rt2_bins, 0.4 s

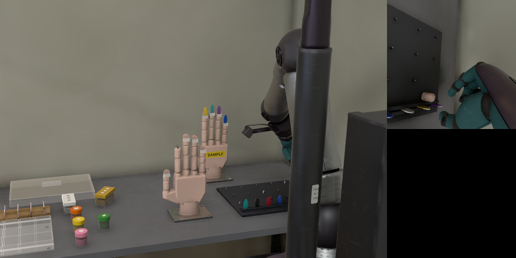R 445 -220 91, -39 -19 -90, 70 -69 -16, 16, tips 15 25 124, 15 68 125, 6 44 74, -10 40 66, -22 39 60. Camera -708 657 616, 88 -40 -27, -42 -91 1

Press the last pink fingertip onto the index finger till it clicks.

0 128 125 121 106 128 33 213 128 128 128 128 128 128 128 128 128 128 128 128 128 128 128
